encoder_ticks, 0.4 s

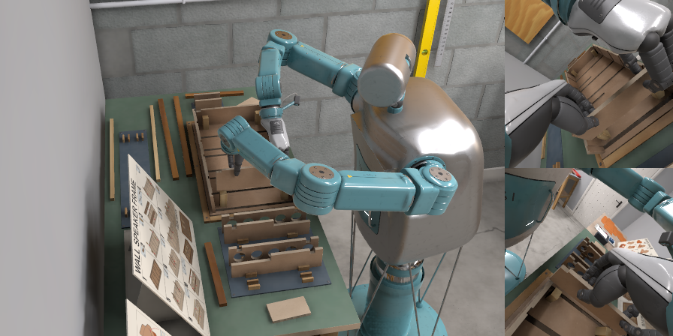R joints 117 50 -92 125 112 -55 -16, 388 -82 139, 1 1 -100, 2 100 1, 19, tips 15 30 124, 21 64 125, 4 64 125. L joints 115 9 -96 75 121 -57 -31, 511 -86 138, -1 1 -100, 2 100 1, 3, tips 15 -38 124, 21 -55 125, 5 -56 124. Torso joints 220. Base. Camera 742 1268 1197, -16 -78 -61, -98 20 1
3375,2614,1000,3476,3326,1420,1870,19,15,30,124,21,64,125,4,64,125,3356,2150,960,2903,3430,1394,1700,3,15,-38,124,21,-55,125,5,-56,124,220,0,0,2048

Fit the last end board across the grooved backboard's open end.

3391,2609,1020,3465,3351,1399,1872,21,15,29,124,21,65,125,4,64,125,3356,2150,960,2903,3430,1394,1700,0,20,-70,107,19,-33,114,5,-45,119,220,0,0,2048
